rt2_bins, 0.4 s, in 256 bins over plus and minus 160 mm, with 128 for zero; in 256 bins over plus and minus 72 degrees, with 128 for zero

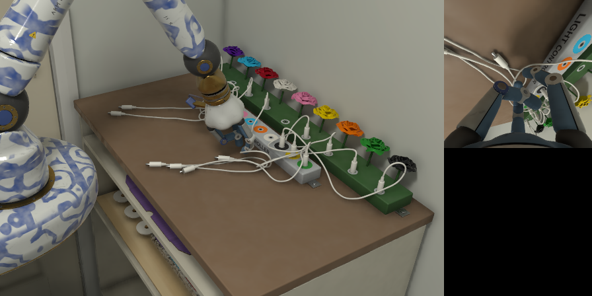R 545 -44 886, 37 -4 -93, 92 -13 37, 26, tips 0 28 102, 15 9 147, -15 9 146. Base. Camera -67 -922 1585, 45 70 -55, 85 -52 4

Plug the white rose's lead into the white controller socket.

0 128 126 134 138 145 122 209 128 128 128 128 128 128 128 128 128 128 128 128
